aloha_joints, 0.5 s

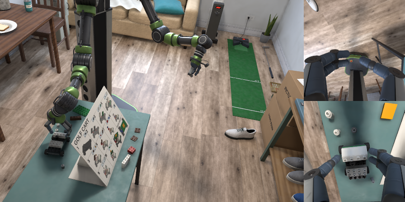R joints 52 29 68 -39 -97 -89, 370 -701 65, 3 0 -100, 84 54 2, 67, tips 0 -43 144, 12 42 145, -12 42 145. L joints 0 33 77 41 -103 105, 656 150 162, 0 0 -100, 5 -100 0, 20, tips 0 19 129, 12 -18 131, -12 -18 131. Torso joints 622. Base. Camera 1263 -1220 1142, -42 64 -64, 78 62 10
[0.002, 0.567, 1.342, 0.720, -1.794, 1.829, 0.16, 0.000, 0.019, 0.129, 0.012, -0.018, 0.131, -0.012, -0.018, 0.131, 0.913, 0.498, 1.178, -0.680, -1.694, -1.556, 0.53, 0.000, -0.043, 0.144, 0.012, 0.042, 0.145, -0.012, 0.042, 0.145, 0.622, 0.000, 0.000, 0.000]

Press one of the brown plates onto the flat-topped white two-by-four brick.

[0.002, 0.567, 1.342, 0.720, -1.793, 1.828, 0.16, 0.000, 0.019, 0.129, 0.012, -0.018, 0.131, -0.012, -0.018, 0.131, 0.914, 0.501, 1.218, -0.684, -1.727, -1.583, 0.54, 0.000, -0.043, 0.144, 0.012, 0.042, 0.145, -0.012, 0.042, 0.145, 0.622, 0.000, 0.000, 0.000]
